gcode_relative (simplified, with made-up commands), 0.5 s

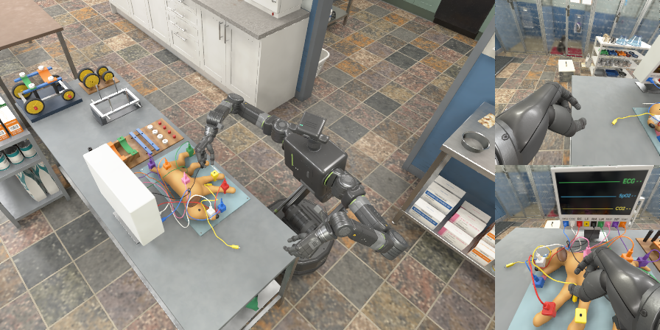R 501 -270 179, 9 60 -80, 99 -13 1, 12, tips 15 28 125, 15 65 125, 6 44 74, -10 40 66, -22 39 59. L 503 303 250, 23 -63 -74, -94 -35 0, 10, tips 15 -29 124, 15 -65 126, 6 -44 74, -10 -40 66, -21 -39 59. Base. Camera 1048 663 1446, -42 -49 -76, -79 61 5

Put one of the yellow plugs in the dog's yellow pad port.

T1 G91 G1 X-2.3 Y-0.4 Z0.9 A0.0 B0.0 C0.0 S11.7
T2 G91 G1 X-2.7 Y-0.3 Z1.5
M100 (base) 17.1 21.0 6.0
